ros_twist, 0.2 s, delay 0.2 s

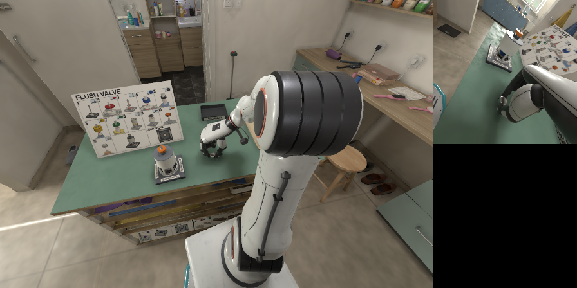R 476 -37 22, 1 1 -100, 42 91 1, 7, tips 21 47 176, 22 87 178, 10 64 89, -14 61 79, -31 59 72. Camera 14 127 647, 62 -24 -75, -37 -93 0

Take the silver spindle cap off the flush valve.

twist: {linear: {x: 0.000, y: 0.000, z: 0.000}, angular: {x: 0.00, y: 0.00, z: 0.00}}
gripper: {position: 0.008}
thumb: {thumb_x: -0.005, thumb_y: -0.050, thumb_z: 0.010}
index: {index_x: -0.005, index_y: 0.050, index_z: 0.010}
middle: {middle_x: 0.000, middle_y: 0.000, middle_z: 0.000}
ring: {ring_x: 0.000, ring_y: 0.000, ring_z: 0.000}
little: {little_x: 0.000, little_y: 0.000, little_z: 0.000}
